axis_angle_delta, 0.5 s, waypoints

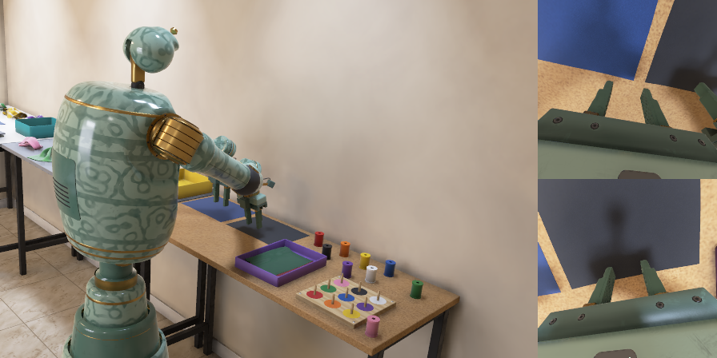R 550 44 27, 21 0 -98, 10 -99 2, 44. L 514 212 64, 0 -1 -100, 10 -99 1, 47. Base. Camera -638 -1455 754, 61 74 -28, 78 -62 8

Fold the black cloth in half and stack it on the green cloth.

right position: 0.5 0.0 -2.1; rotation: 0.87 -0.49 -0.12 0.4; gripper: 4.7
left position: 0.0 0.0 0.0; rotation: -0.63 -0.58 0.52 0.1
base: 0.0 0.0 0.0
